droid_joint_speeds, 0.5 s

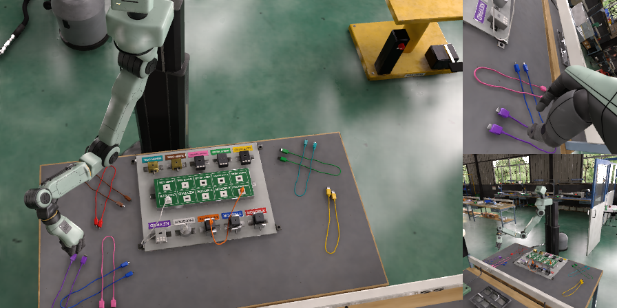R joints 20 34 85 38 -103 -89, 700 -98 949, 30 -11 -95, 22 97 -4, 14, tips 19 33 149, 20 80 150, 8 52 90, -14 48 80. Torso joints 644. Base. Camera 1152 475 2754, -48 -4 -87, -22 97 8

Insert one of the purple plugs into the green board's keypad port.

[-0.09, 0.31, -0.94, -0.02, 0.10, -0.26, 0.87, 0.000, 0.000, 0.000, 0.000, 0.000, 0.000, 0.000, 0.000, 0.000, 0.000, 0.000, 0.000, 0.000, 0.000, 0.000, 0.000]
